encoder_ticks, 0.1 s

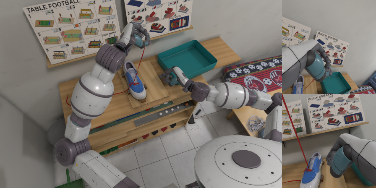R joints 92 59 -65 128 7 -50 116, 764 -104 964, 52 63 -57, 85 -33 41, 0, tips 29 54 100, 26 59 154, 9 55 93. L joints 109 35 -35 109 68 -66 77, 764 2 1299, 10 -87 -49, -98 1 -21, 0, tips 24 -50 134, 28 -65 136, 9 -56 79. Torso joints 314. Base. Camera 176 271 1826, 51 -20 -84, -37 -93 0
3094,2715,1308,3505,2131,1476,3371,0,29,54,100,26,59,154,9,55,93,3286,2445,1654,3288,2826,1298,2926,0,24,-50,134,28,-65,136,9,-56,79,314,0,0,2048

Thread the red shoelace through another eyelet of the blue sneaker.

3094,2714,1308,3505,2132,1476,3370,0,29,54,100,26,59,154,9,54,93,3298,2441,1656,3282,2830,1289,2929,0,25,-61,128,30,-54,129,9,-56,79,314,0,0,2048
